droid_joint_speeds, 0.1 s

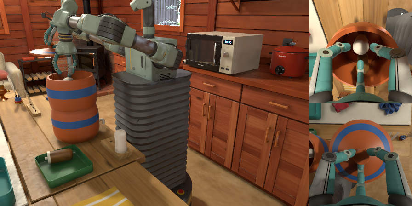R joints 116 57 -72 116 -133 128 -50, 476 -295 429, 54 2 -84, -39 -88 -27, 28, tips 0 -21 145, 21 13 146, -17 11 145. L joints 114 11 -91 88 -100 104 -109, 476 -40 320, 3 -13 -99, -89 -45 3, 50, tips 0 33 146, 29 -17 146, -29 -16 146. Torso joints 315. Base. Camera 794 1104 579, -55 -76 -35, -81 59 0

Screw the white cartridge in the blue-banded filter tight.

[0.00, 0.00, 0.00, 0.00, 0.00, 0.00, 0.00, 0.91, 0.000, 0.000, 0.000, 0.000, 0.000, 0.000, 0.000, 0.000, 0.000, -0.11, 0.04, 0.04, 0.12, -0.11, -0.08, 1.13, 0.64, 0.000, 0.000, 0.000, 0.000, 0.000, 0.000, 0.000, 0.000, 0.000, 0.000, 0.000, 0.000, 0.00]
